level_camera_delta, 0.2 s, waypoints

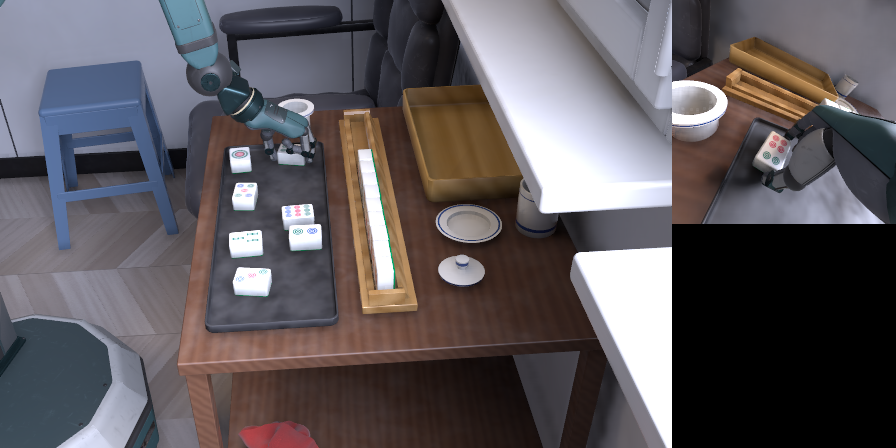R -104 757 1258, 4 96 27, 99 0 -16, 33, tips 15 13 125, 15 78 126, 7 44 74. Camera 779, -2 59 81, 100 3 0

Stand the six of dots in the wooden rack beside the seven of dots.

R500501498510511497484t500506499i500495499m500500497
